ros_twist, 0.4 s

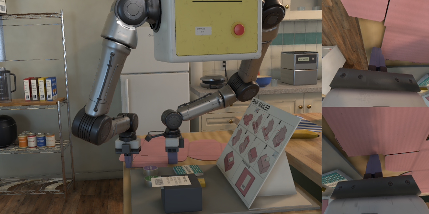R 311 23 13, 0 0 -100, 94 -34 0, 0. L 334 201 12, 0 0 -100, -40 -92 0, 0. Base. Camera -1168 486 506, 95 -27 -17, -28 -96 -3

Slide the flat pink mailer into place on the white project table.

right_twist: {linear: {x: 0.101, y: 0.111, z: 0.001}, angular: {x: 0.01, y: -0.01, z: 0.31}}
right_gripper: {position: 0.001}
left_twist: {linear: {x: 0.048, y: 0.113, z: -0.002}, angular: {x: -0.01, y: -0.01, z: 0.29}}
left_gripper: {position: 0.000}
cmd_vel: {linear: {x: 0.000, y: 0.000}, angular: {z: 0.000}}
